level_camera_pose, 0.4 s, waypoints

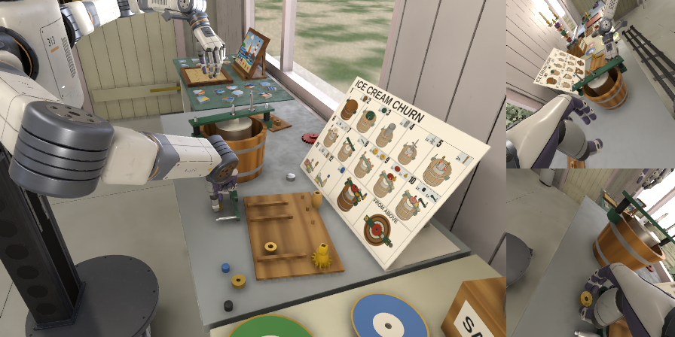R -95 545 702, 0 100 0, -5 0 100, 31, tips 15 24 125, 23 70 126, 6 70 125, -10 40 66, -21 39 60. L -147 330 1126, 0 100 0, -61 0 79, 35, tips 15 -22 125, 24 -72 126, 6 -71 125, -10 -40 66, -21 -39 60. Base. Camera 1341, 0 53 85, 100 0 0
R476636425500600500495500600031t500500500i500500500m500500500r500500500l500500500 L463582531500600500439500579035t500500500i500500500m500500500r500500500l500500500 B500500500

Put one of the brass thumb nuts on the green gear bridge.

R476639425500600500495500600007t500506500i500493500m500492501
